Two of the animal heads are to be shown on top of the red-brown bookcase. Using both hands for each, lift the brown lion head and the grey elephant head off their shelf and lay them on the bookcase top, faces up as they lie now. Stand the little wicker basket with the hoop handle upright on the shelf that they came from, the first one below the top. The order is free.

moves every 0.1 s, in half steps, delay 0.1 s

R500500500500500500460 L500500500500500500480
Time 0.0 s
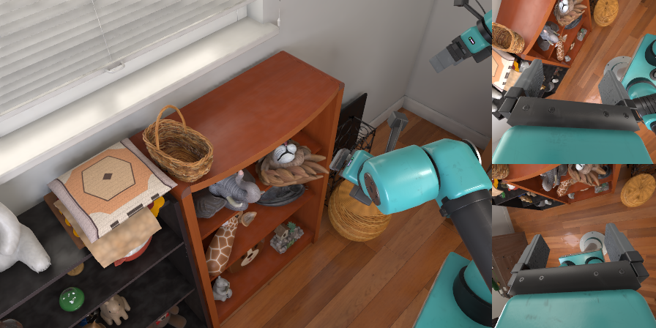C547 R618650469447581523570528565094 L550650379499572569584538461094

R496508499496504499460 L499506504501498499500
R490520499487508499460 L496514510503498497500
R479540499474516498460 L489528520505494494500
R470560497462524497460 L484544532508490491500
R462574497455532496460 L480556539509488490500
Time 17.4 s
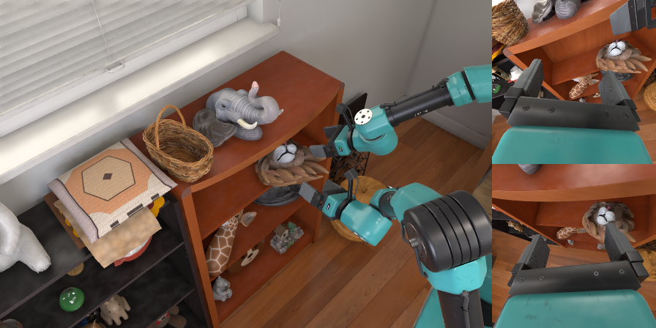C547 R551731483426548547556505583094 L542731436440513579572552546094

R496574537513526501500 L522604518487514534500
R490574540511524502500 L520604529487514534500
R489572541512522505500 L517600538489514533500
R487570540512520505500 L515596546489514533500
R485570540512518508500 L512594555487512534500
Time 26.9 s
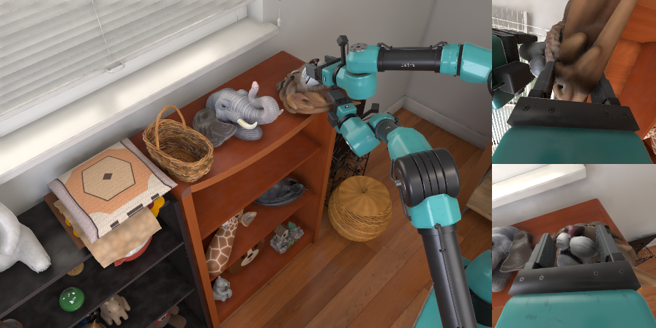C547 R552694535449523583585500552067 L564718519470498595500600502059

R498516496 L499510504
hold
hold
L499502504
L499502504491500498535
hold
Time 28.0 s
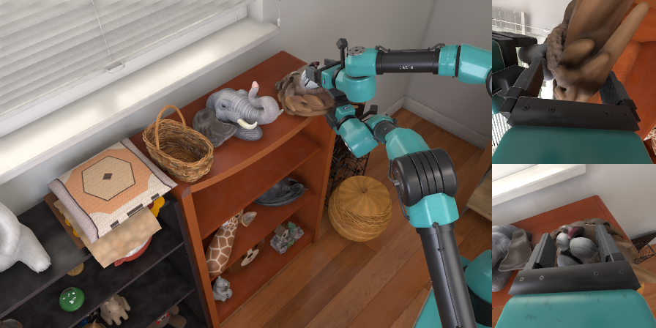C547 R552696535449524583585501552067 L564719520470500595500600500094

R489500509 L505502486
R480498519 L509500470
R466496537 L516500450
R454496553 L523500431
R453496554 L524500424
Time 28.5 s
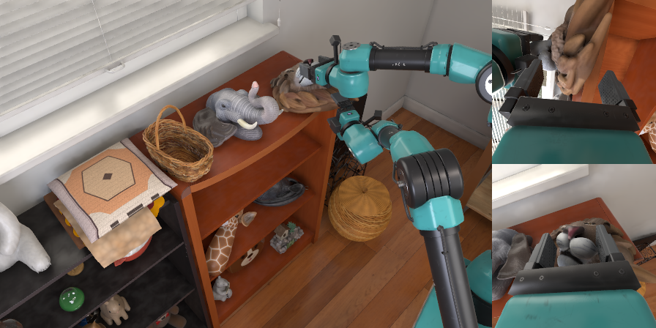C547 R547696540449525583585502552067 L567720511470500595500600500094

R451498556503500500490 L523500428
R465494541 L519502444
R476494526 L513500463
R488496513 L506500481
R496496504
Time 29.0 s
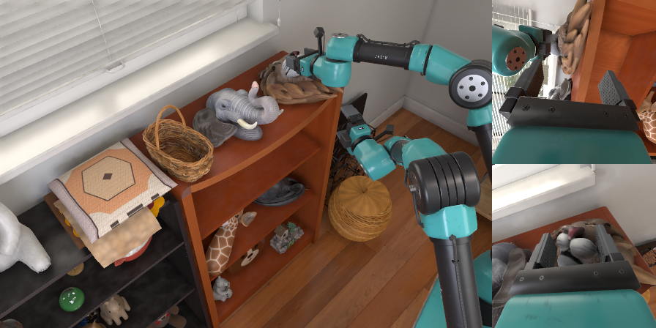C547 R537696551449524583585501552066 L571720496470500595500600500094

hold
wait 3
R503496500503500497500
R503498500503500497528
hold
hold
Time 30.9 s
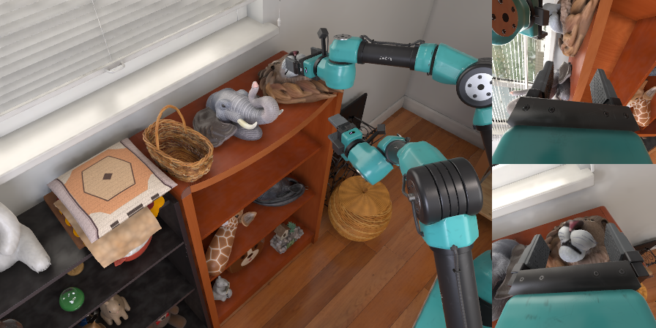C547 R541694546450524583585500552094 L559717486458506590512599499058

R535484445 L409478430500470470500
R537482439 L408478432502470469500
R538480435 L410476433506468467500
R540482436 L410478436508468464500
R540482436 L408476440511468461500
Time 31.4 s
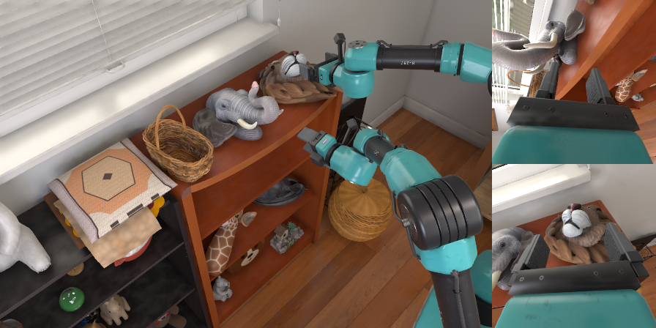C547 R550689530449523583585500552094 L535711467438520576540591509048

R539482438 L406476443515468460500
R531486452 L406474449520470458500
R520492467 L403472454522470458500
R511496483 L401468460527470456500
L403468470531472455500
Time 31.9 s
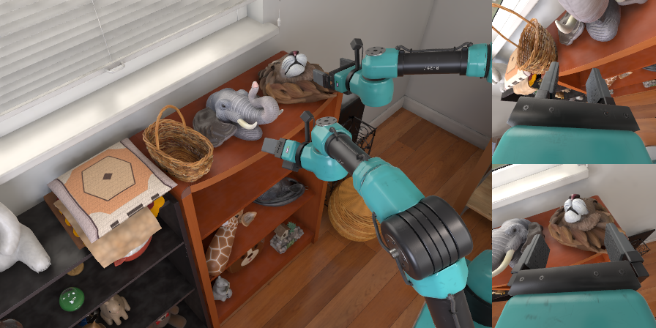C547 R558685516450524583585500552094 L508704453428535561565566539048

R500500500 L402466480536476455500
L403464493542478457500
L408462505544480461500
R500500500 L416462512543484466500
L437470512533490476500
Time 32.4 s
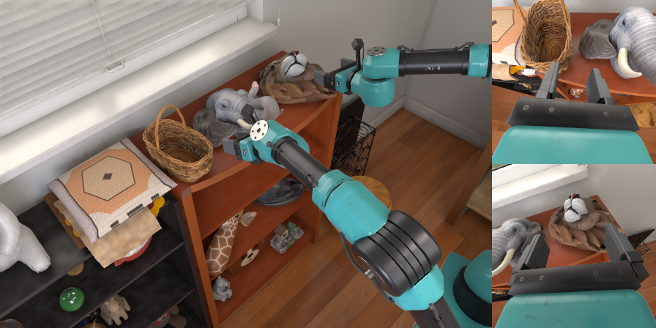C547 R559685516450524583586500552094 L482693451431541560570517569048

L461480510522494485500
L483492506511498494500
hold
L501498501
L501500501500500500500
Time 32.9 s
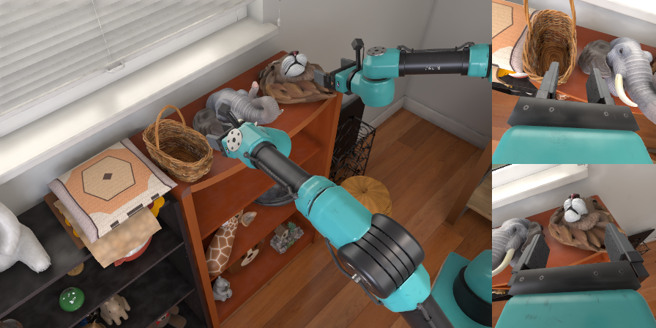C547 R559685516450524583585500552094 L475689452433539563569500573048

L499500501
L489502509
L475506521
L459514536
L447518546
L447526546
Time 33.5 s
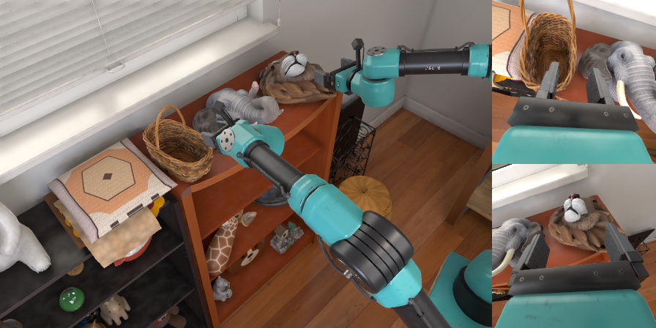C547 R559685516450524583586500552094 L470691457433539563569500573048

L455532540
L466536531
L475534521
L483526512
L493518507
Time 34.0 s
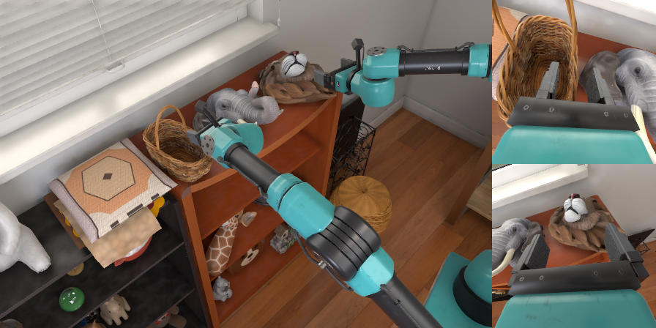C547 R559685516450524583586500552094 L459699467433539563569500573048

L497506503
L499502501
hold
L500500500500500500460
L500500500500500500460
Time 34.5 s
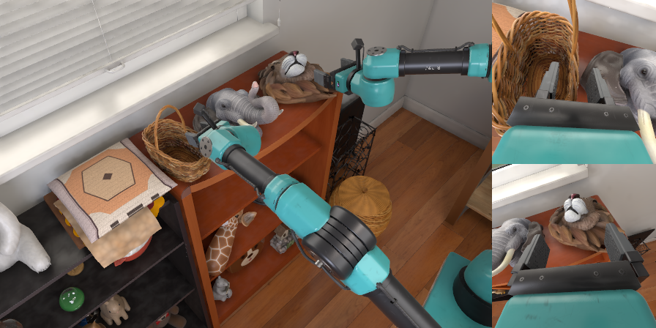C547 R559685516450524583585500552094 L458701468433539563568500573048

L500500500500500500460
L500500500500500500463
hold
hold
hold
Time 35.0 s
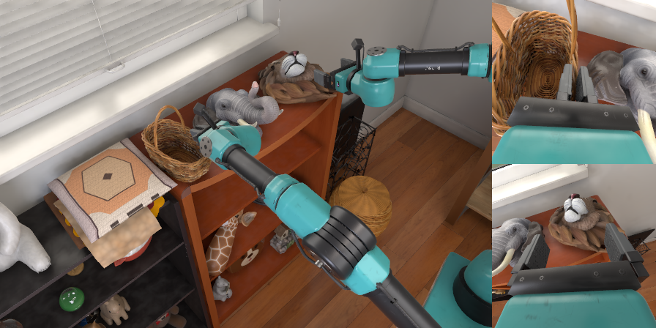C547 R559685516450524583585500552094 L458701468433539563568500573010

hold
hold
hold
L507494507
L515488511
L514478505
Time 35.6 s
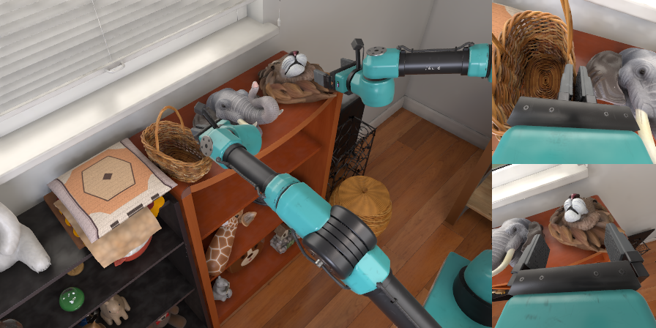C547 R559685516450524583585500552094 L459701469433539563569500573008

L508470497
L504472496
L503482497
hold
hold
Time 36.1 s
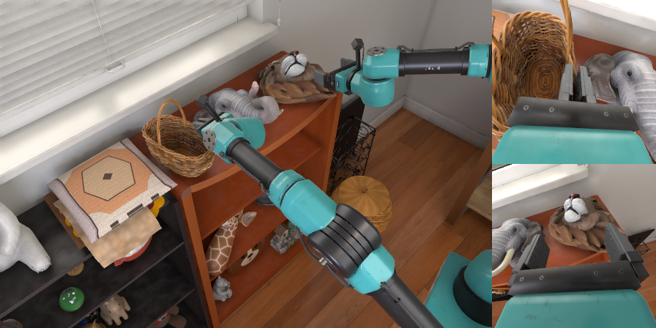C547 R559685516450524583585500552094 L460695468433539563568500573008

L500500500
hold
L503500497
L512500490
L526498475
L545496454
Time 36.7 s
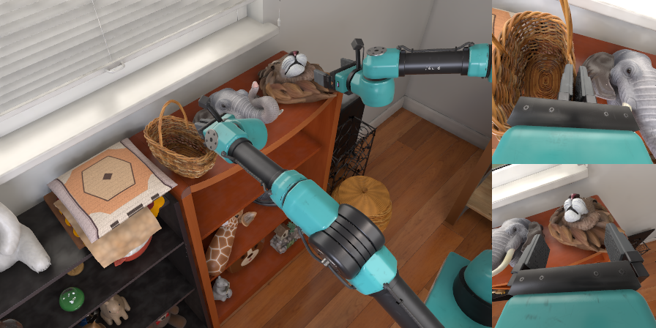C547 R559685516450524583585500552094 L462695467433539563568500573008

L563494438
L575494428
L578496425
L579496423
L579498420
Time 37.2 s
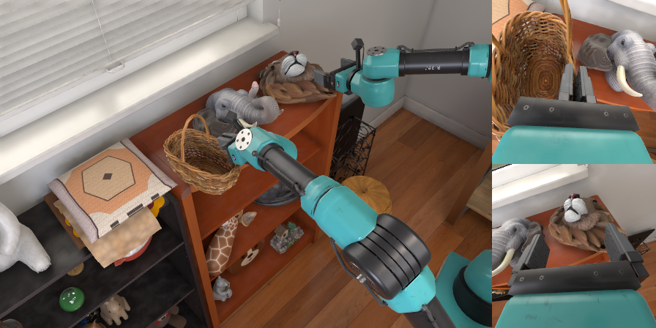C547 R559685516450524583585500552094 L481694449433539563569500573008

L579500426
L579504429500502500500
L580516443500504500500
L579530456500508500500
L578546471499512501500
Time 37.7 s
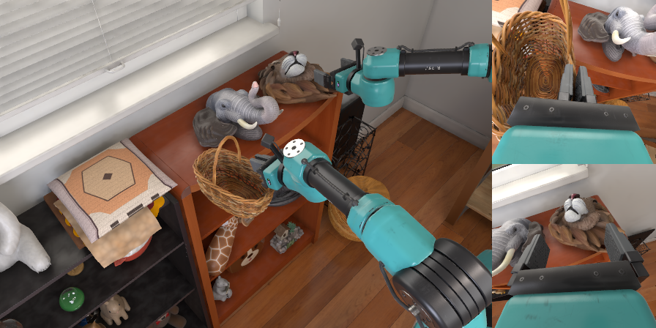C547 R559685516450524583585500552094 L502696430435539565570499571008

L574556481499514501500
L566566493499512499500
L557576501499512499500
L543586510500510500500
L535592516501508501500
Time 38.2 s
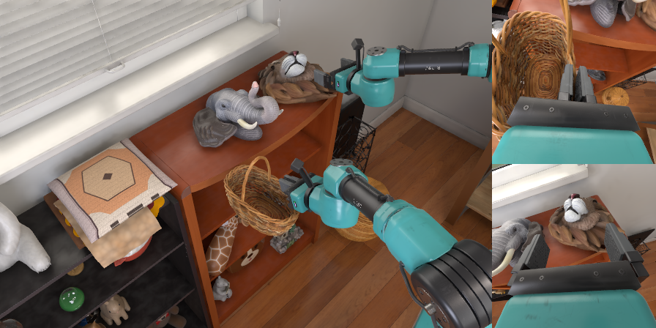C547 R559685516450524583585500552094 L520714427443539572579500562008

L529594519500508500500
L526594519500508500500
L522594523500508500500
L515592531500506500500
L503590541500506500500
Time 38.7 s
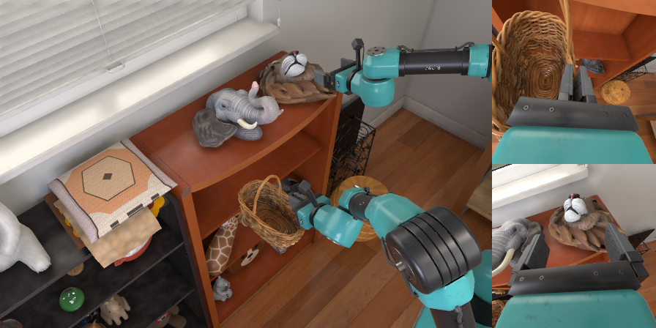C547 R559685516450524583586500552094 L527740433449539576583500556008

L496588548500508500500
L491584551500508500500
L489584553500506503500
L488582554500506503500
L484578556500506500500
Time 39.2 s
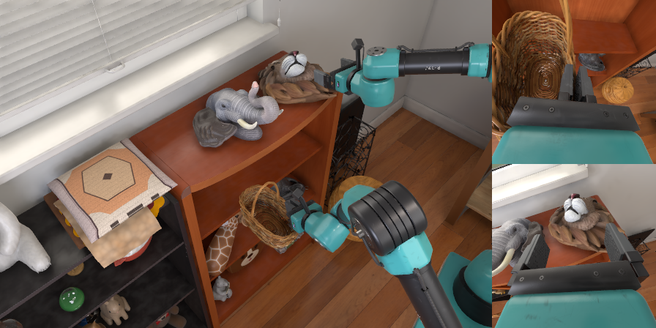C547 R559685516450524583586500552094 L525764446454539580586500550008

L470564562500504500500
L456546568
L442528575
L431514578
L424508579
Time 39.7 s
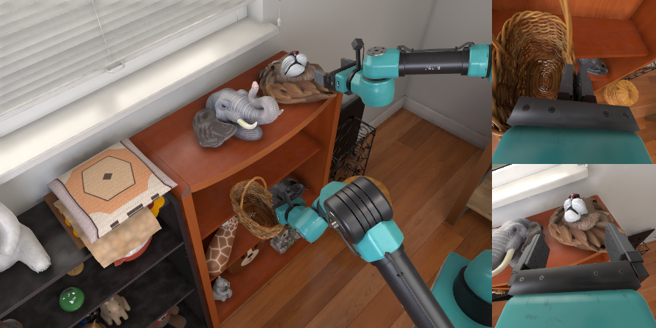C547 R559685516450524583586500552094 L515777465456539581588500548008

L425506581
L424504582
L423504581
L425508578
L432512573
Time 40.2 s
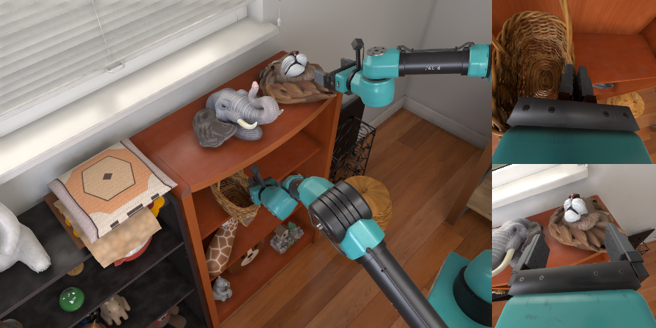C547 R559685516450524583586500552094 L494780488456539581588500548008

L447518557
L461522540
L478518521
L492512506
L499504501
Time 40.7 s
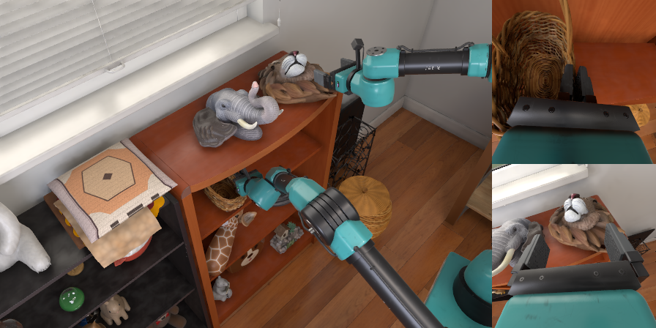C547 R559685516450524583585500552094 L484785499456539581588500548008

hold
hold
hold
L500500500500502500540
hold
hold
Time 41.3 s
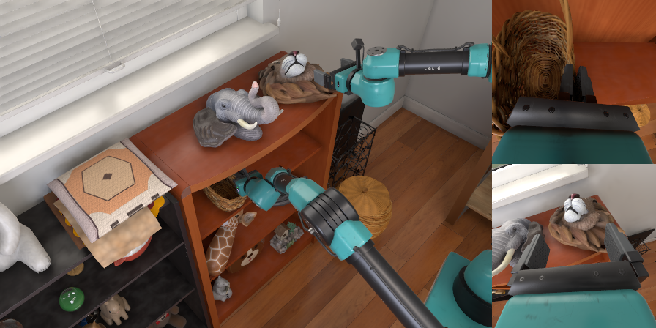C547 R559685516450524583585500552094 L484786499456539581588500547010

hold
hold
hold
hold
hold
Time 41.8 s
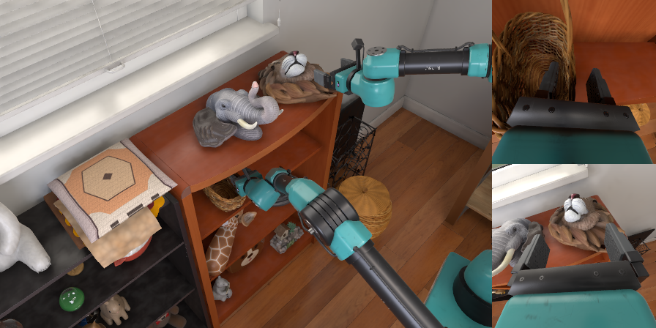C547 R559685516450524583585500552094 L484786499457539581588500547048

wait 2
L501492496
L505484491
L511472483
L516466471
L524462454
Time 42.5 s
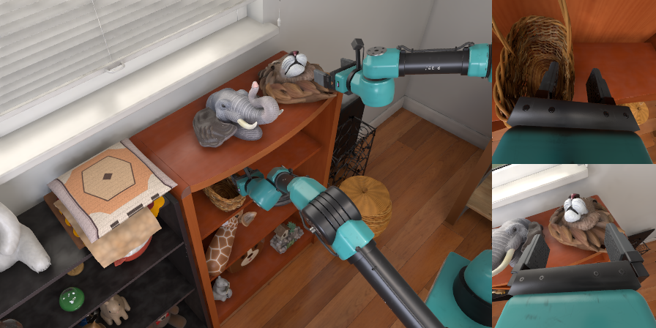C547 R559685516450524583585500552094 L486781496456539581588500547048

L534470439
L544480423
L549492412
L550498407
L552502409
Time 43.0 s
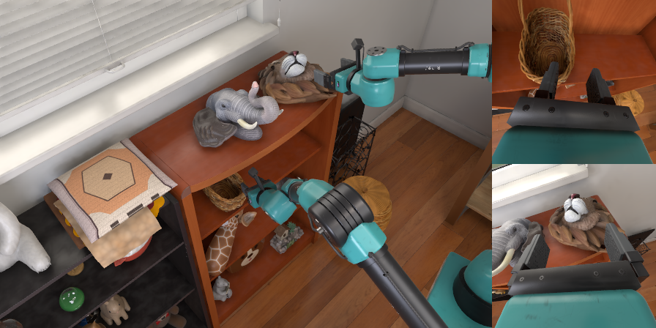C547 R559685516450524583585500552094 L496776477456539581588500547048

L550504416
L548504427
L539502446
L526500466
L512502484
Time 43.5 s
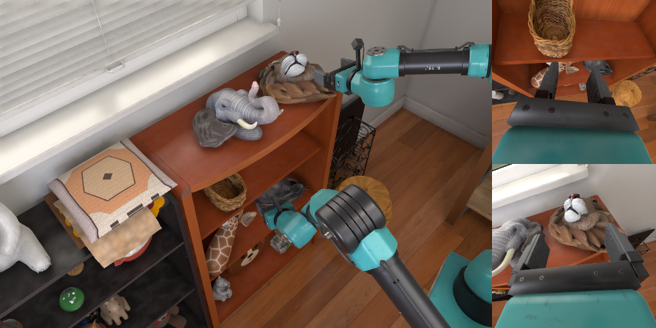C547 R559685516450524583585500552094 L508776457456539581588500547048

hold
hold
hold
hold
hold
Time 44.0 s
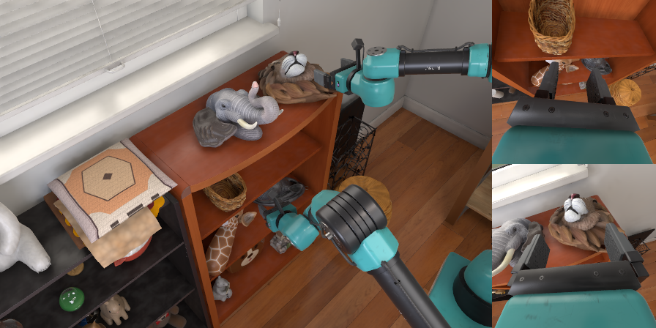C547 R559685516450524583585500552094 L509776456456539581588500547048

hold
hold
hold
hold
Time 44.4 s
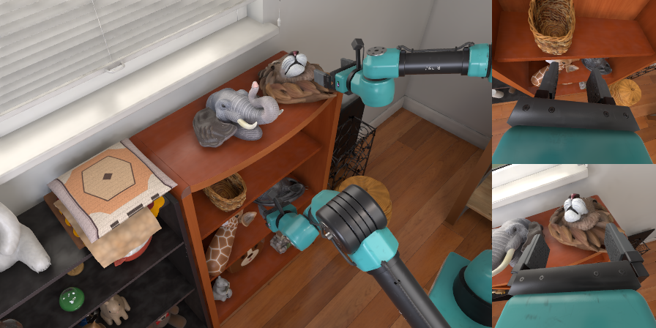C547 R559685516450524583585500552094 L509776456456539581588500547048

hold
hold
hold
hold
hold
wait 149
done
